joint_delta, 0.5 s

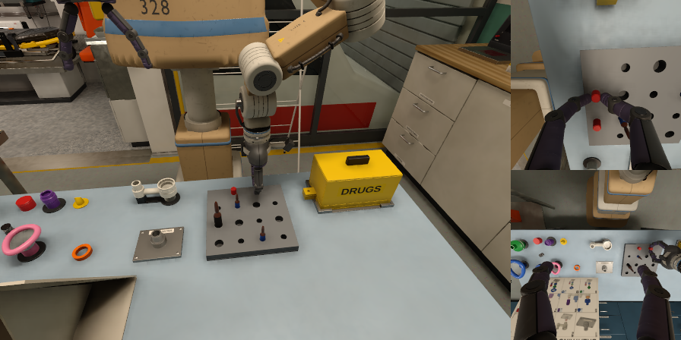R joints 130 17 -99 123 -71 34 108, 282 -132 347, 0 0 -100, 0 100 0, 126, tips 0 -74 146, 0 74 147. L joints 81 15 -116 97 -62 -12 -6, 327 155 42, 0 0 -100, 100 4 0, 12, tips 0 14 146, 0 -14 147. Torso joints 637. Base. Camera 830 105 505, -77 7 -63, 9 100 1

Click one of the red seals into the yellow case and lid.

R499500500501501498501500 L550520525564460527542488t500466478i500547464 T501 B500500500
